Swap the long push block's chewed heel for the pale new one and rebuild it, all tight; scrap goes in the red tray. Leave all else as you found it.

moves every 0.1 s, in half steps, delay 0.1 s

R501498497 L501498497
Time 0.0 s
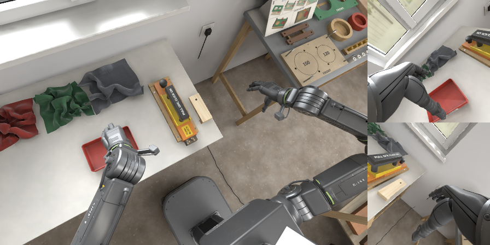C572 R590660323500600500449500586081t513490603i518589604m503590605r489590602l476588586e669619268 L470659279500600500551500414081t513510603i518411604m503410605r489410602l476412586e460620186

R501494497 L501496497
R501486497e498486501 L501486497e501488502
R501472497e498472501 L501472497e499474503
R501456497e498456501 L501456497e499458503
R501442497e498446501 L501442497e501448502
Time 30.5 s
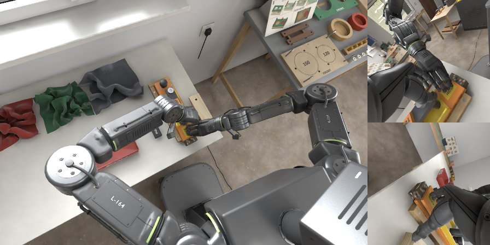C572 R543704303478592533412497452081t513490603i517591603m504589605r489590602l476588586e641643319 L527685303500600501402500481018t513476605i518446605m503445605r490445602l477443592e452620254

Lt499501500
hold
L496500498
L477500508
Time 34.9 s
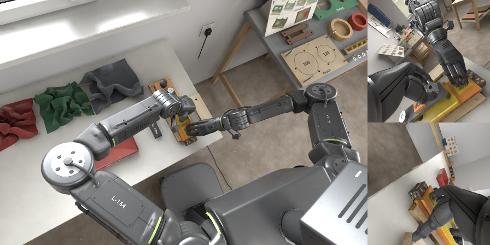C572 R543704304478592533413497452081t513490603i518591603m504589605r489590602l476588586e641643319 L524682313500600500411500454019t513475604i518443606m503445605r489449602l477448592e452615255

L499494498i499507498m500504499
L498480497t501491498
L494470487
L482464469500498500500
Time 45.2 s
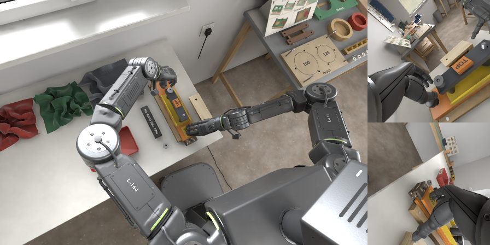C572 R543704304478592533413497452081t513490603i518592603m503590605r489590602l476588586e641643319 L507686345501600499412500452019t513476605i518445606m503445605r490446602l477443592e464624268

L547498397
L511498414t508495500
Ri506496501 L473498455t510489499
Ri506496501 L440500522t503496499
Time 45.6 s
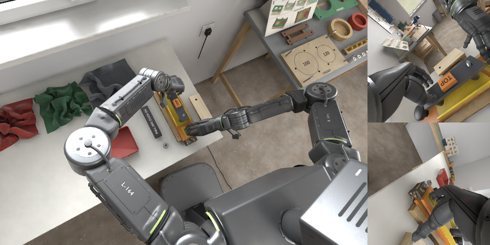C572 R543704304478592533413497452081t513490603i518591603m504589605r489590602l476588586e641643319 L514686333500600500412500452021t510479605i518445605m503445606r490445602l477443592e458619263

Ri506496501 L431502574t501500500e528526532
L451502597t499501500r499505500e550526554
Ri507496501 L482502586m499507498r500505499
L524500537
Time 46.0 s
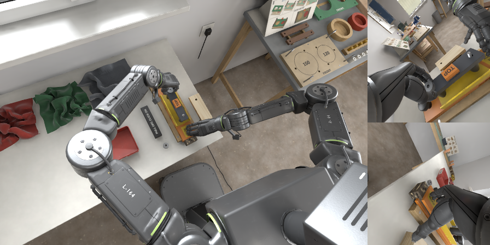C572 R543704303478592533412497452081t513490603i517591603m503590605r489590602l476588586e640643319 L507686340500600499412500453024t513476604i519438607m503441607r489443602l477443592e460622265

L560498478r500501500
L563496425
L546496398m500499500e456464455
L509498412t508496500
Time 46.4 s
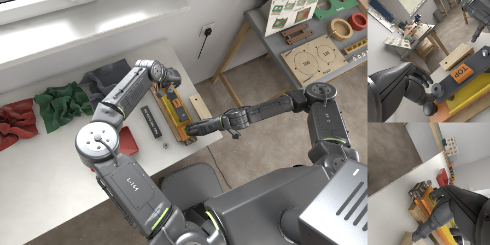C572 R543704304478592533413496451081t513490603i518591603m504589605r489590602l476588586e641643319 L512686342500600500412500452022t504480604i518445605m503446605r489445602l477443592e462621267

Ri505496501 L474498453t511489500
L442500521t504496500
L432502576t501499500
L451502597
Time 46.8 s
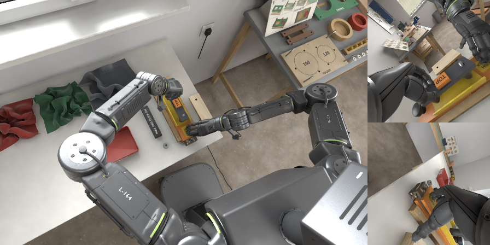C572 R543704303478592533412497452081t513490603i517591603m504589605r489590602l476588586e640643319 L511685332500600500412500453018t513476604i518445605m503445605r490439603l477443592e457619261

Ri507496501 L481502587m500507499r500507498
L523502535m500505499r500501499e533502536
Ri506496501 L558500476e503478505
L565498424r500499501
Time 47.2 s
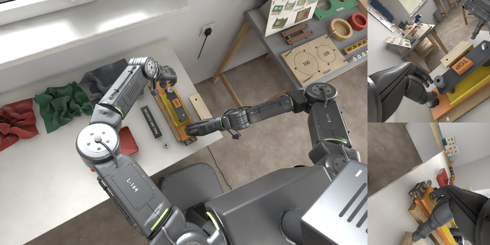C572 R543704304478592533413497452081t513490603i518591603m504590605r489590602l476588586e641643319 L507686345501600499412500452018t513476604i518445606m503445605r489446602l477443592e464623268

L546496398
L509498412t508496500m500499500
L473498455t510489500
L442500524t503496500
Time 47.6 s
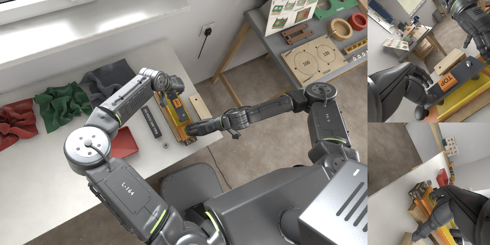C572 R543704304478592533413497451081t513490603i518591603m504589605r489590602l476588586e641643319 L514686333500600500412500452021t510479605i518445605m503446605r489445603l477443592e458618263

L432502576t501499500e528530532
L451502597e550526554
L482502586t499501500m499507499r500506498
L523502535m500505499
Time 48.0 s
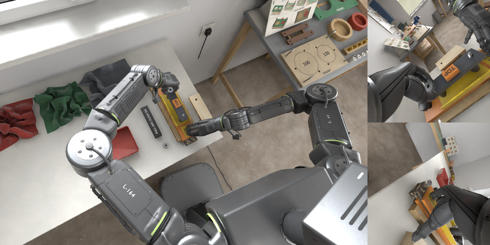C572 R543704304478592533412497452081t513490603i517592603m503590605r489590602l476588586e640643319 L507685340500600500412500453023t513476605i519438607m503441606r489443603l477443592e460622265

L558498476r500500499
Ri506496501 L563496425r500499500
Ri506496501 L550496398e457464456
L534498410t508495500
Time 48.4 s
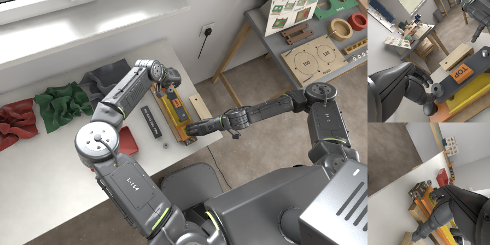C572 R543704304478592533413496451081t513490603i518591603m504589605r489590602l476588586e641643319 L511686342500600500412500452022t504480604i518445605m503446605r489445602l477443592e462621267

L522498442t510489499m500499500
Lt503496500
Lt502499500
Ri506497501
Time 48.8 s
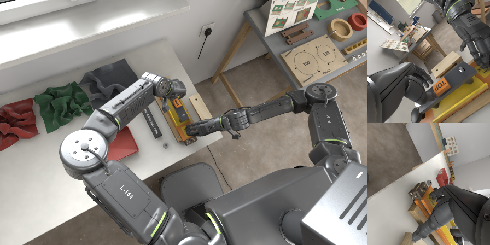C572 R543704304478592533412497452081t513490603i518591603m504589605r489590602l476588586e640643319 L516685331500600500412500452019t510476604i518445605m503445605r489445602l477443592e458617262

Lt504499500
L497500495t505499500
L476502499
L452502510t506500500
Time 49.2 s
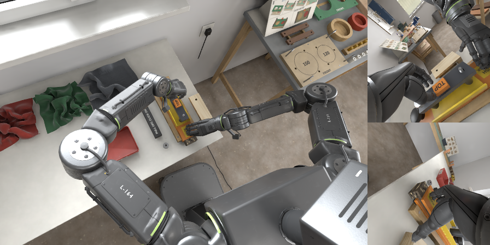C572 R543704304478592533413497452081t513490603i518591603m504589605r489590602l476588586e641643319 L516685331500600500412500452018t510476604i518445605m503445605r489445602l477443592e458617262

L433500544t506501500
L428500581t501501500
L449500598t498500500e550528554
L482502586t497500500m500507498r500506499
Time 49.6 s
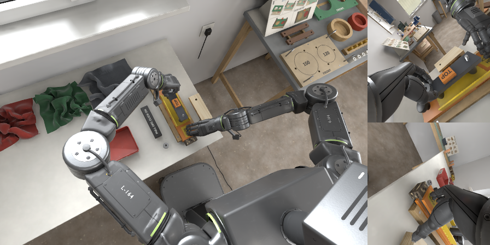C572 R543704303478592533412497452081t513490603i517592603m503590605r489590602l476588586e640643319 L508685338500600500412500453024t515476604i518441606m504438607r489442602l477443592e458620262

Ri507496501 L526502533r500502500
L561498477
Ri506496501 L565498424r500499500
L546498398e456464455
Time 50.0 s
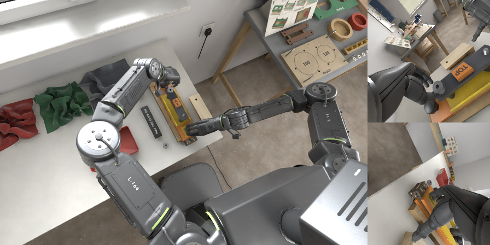C572 R543704304478592533413496452081t513490603i518592603m504589605r489590602l476588586e641643319 L511685343500600500412500452021t509478604i518445605m504445605r489445602l477443592e464622268

Ri506496501 L509498415t508493500
L470498458t506490499
L442500524t502497500
L431502574t499500500
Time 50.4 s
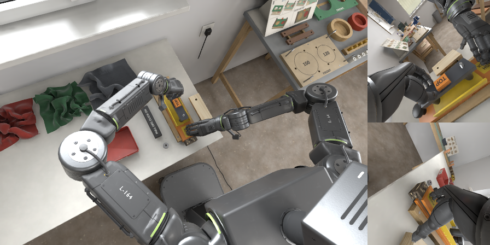C572 R543704303478592533412497452081t513490603i517591603m504589605r489590602l476588586e640643319 L512685332500600500412500452018t513475604i518445605m504445605r490442602l477443592e457617262

L453502593t499501500r500505499
L483502583m499507499r500506499e555524557
L525502531m499504499r500502500e533502536
L554500481e507484510
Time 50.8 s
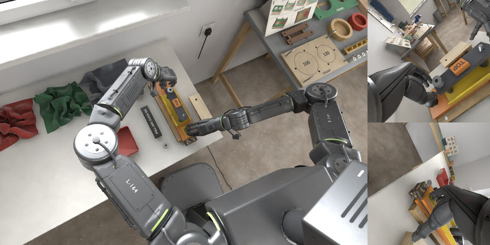C572 R543704304478592533412497452081t513490603i518592603m503590605r489590602l476588586e640643319 L506686345501600499412500452019t513476604i518444606m504445605r489445602l477443592e462622267

L537498459
L502498460501496502500
Ri506496501 L487498473500484500500t506496500
L487498484500470500500t507493500
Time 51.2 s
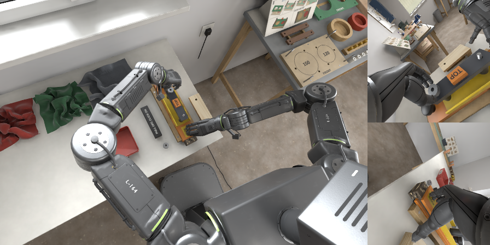C572 R543704304478592533413496452081t513490603i518591604m504589605r489590602l476588586e641643320 L510685340500600500413500451023t509481605i518445605m503446605r489445602l477443592e462620266

L494492494500458500500t504494499
L498488497500456500500t503495499
L499482498500464500500t502495499e498452494
Ri506497501 L501480497501474497500e501460497
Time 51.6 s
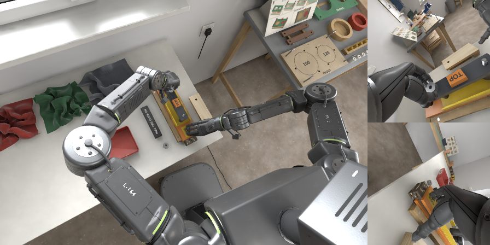C572 R543704304478592533413497452081t513490603i518591603m504589605r489590602l476588586e641643319 L509684339499600500424499435020t514477605i518443606m503445605r489445602l477443592e459615264

L501484497i500503499e502472499
Lt500496499e502490503
L500496500500498500500i499504499
hold
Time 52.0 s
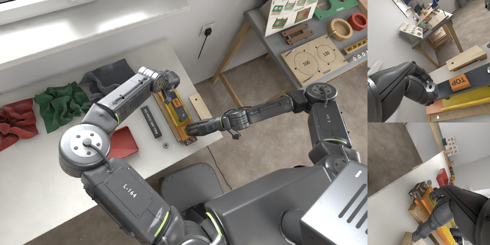C572 R543704304478592533412497452081t513490603i518591603m504589605r489590602l476588586e641643319 L509682339501600500430500428020t514477605i518443606m503445605r489445602l477443592e459610263

Lt499496499i499505499
hold
Li500505499m501500501
Li500505499
